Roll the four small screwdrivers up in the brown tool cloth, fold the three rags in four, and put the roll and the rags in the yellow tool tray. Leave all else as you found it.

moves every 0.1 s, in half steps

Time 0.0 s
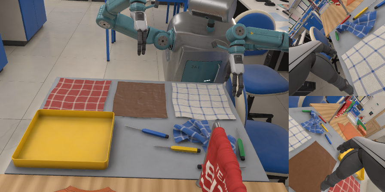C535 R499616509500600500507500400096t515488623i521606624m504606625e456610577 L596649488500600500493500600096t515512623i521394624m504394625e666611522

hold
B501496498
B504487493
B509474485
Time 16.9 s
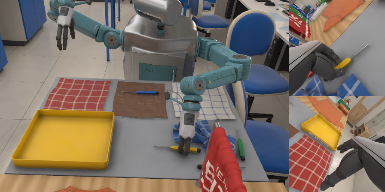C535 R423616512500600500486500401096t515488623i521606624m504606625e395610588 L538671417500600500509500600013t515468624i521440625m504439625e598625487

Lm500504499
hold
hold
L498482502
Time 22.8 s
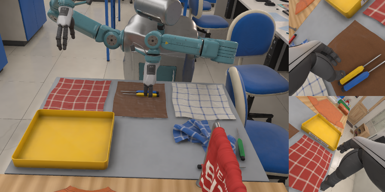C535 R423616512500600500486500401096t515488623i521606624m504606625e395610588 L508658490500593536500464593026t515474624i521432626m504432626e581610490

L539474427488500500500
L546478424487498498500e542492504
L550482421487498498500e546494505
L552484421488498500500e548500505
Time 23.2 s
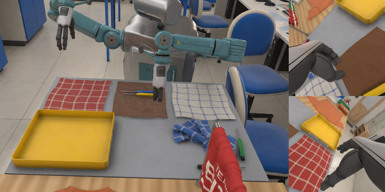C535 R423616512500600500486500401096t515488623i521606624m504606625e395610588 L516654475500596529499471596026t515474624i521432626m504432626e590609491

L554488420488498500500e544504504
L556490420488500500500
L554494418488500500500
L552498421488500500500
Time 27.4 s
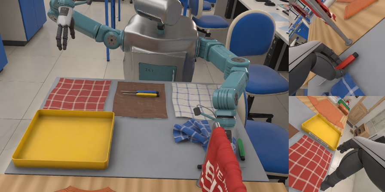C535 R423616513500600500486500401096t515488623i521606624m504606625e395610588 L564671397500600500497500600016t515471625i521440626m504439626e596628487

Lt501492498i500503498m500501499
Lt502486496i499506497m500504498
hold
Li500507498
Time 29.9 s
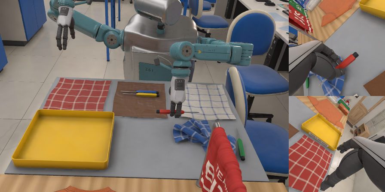C535 R423616512500600500486500401096t515488623i521606624m504606625e395609588 L529652447500598519499481598013t515468624i521441625m504440625e596612491

L447504575512502500500
L446506578514502499500
L442508578514502499500
L440512579516500501500
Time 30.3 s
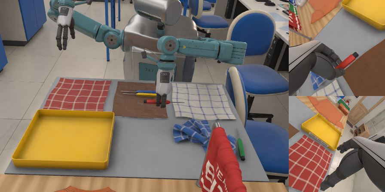C535 R423616512500600500486500401096t515488623i521606624m504606625e395609588 L517653464501596528500472596013t515468624i521441625m504440625e588611490

L440514579516500501500
L441516576515502501500
L447520573514502499500e454500503
L454522570512500500500
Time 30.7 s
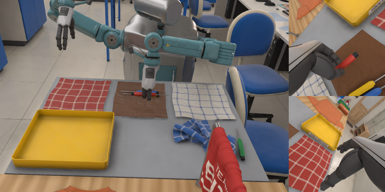C535 R423616512500600500486500401096t515488623i521606624m504606625e395609588 L505657481501592539501461592013t515468624i521441625m504440625e578611490

L465524562508500500500
L475528552
L483532538
L489536529t500487496m500504498
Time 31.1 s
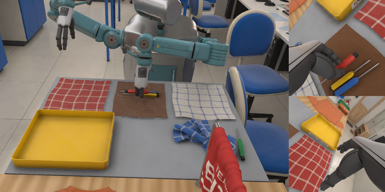C535 R423616512500600500486500401096t515488623i521606624m504606625e395609588 L499663493501591542501458591013t515468624i521441625m504440625e572613490

L496532519502500500500
L498526511
L499514506
L500504502
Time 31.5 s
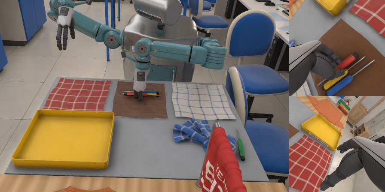C535 R423616512500600500486500401096t515488623i521606624m504606625e395609588 L498668496501590543501457590013t515468624i521441625m504440625e571616489

hold
hold
hold
Lt501490497i500505498m500503499
Lt500497499i500502499m500501499
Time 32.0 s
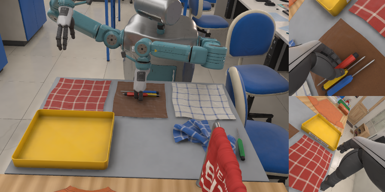C535 R423616512500600500486500401096t515488623i521606624m504606625e395609588 L498668495501590543501457590013t515468624i521440625m504440625e571616489

Lt500501500i500499500m500499500
Lt500501500i500499500m500499500
Lt500501500i500498500m500498500
Lt500503500i500496500m500496500
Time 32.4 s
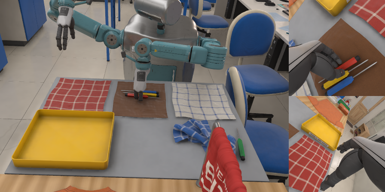C535 R423616512500600500486500401096t515488623i521606624m504606625e395609588 L498668495501590543501457590016t515470624i521439625m504438625e571616489

Lt500505500i500493500m500494500
Lm500495500
hold
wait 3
L500498500
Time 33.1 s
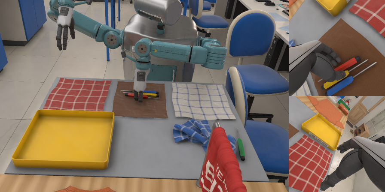C535 R423616512500600500486500401096t515488623i521606624m504606625e395609588 L498668495501590543501457590027t515474624i521432625m504432625e571616489

L500496500
L500494500
hold
hold
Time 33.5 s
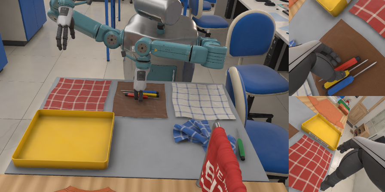C535 R423616512500600500486500401096t515488623i521606624m504606625e395609588 L498667495501590543501457590027t515474624i521432625m504432625e571616489

hold
L502482491498504502500
L505466483495508505500
L512460475493512505500
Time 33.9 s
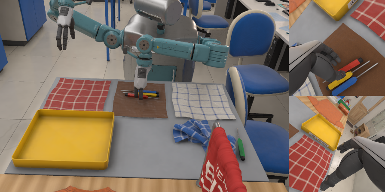C535 R423616512500600500486500401096t515488623i521606624m504606625e395609588 L499663493500592540506460591027t515474624i521432625m504432625e573614489

L519464470493516505500
L528468466491520508500
L538474462490524510500e561494498
L550476462490526510500
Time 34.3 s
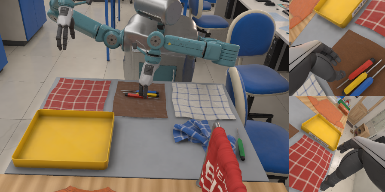C535 R423616512500600500486500401096t515488623i521606624m504606625e395609588 L506656485501594534522467592027t515474624i521432625m504432625e582613489

L558478462490528510500
L564482463490530512500
L569484464490530512500
L573486466490530510500
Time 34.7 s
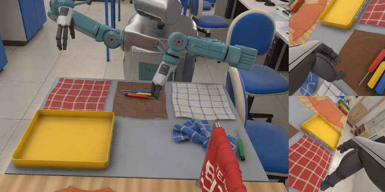C535 R423616512500600500486500401096t515488623i521606624m504606625e395609588 L518653478499596528542475587027t515474624i521432625m504432625e601616490

L575488465491532508500
L576492463491532508500
L576492463489532508500
L577494465489532506500e567522530
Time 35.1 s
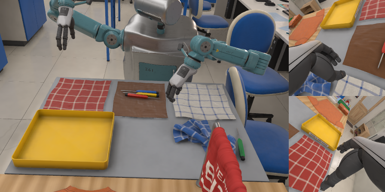C535 R423616512500600500486500401096t515488623i521606624m504606625e395609588 L536651469498598519565486575027t515474624i521432625m504432625e618623495

L574496463491532504500
L570496462490532502500
L566498463490532500500
L566500463488532500500
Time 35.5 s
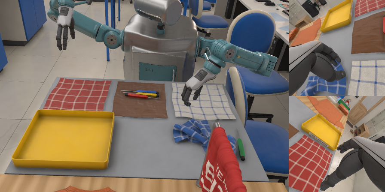C535 R423616513500600500486500401096t515488623i521606624m504606625e395610588 L551650461501599512581492558027t515474624i521432625m504432625e628627501

L570502462488534500500
L576502461487536498500
L578502461487536498500
L576504463486536501500e517506513
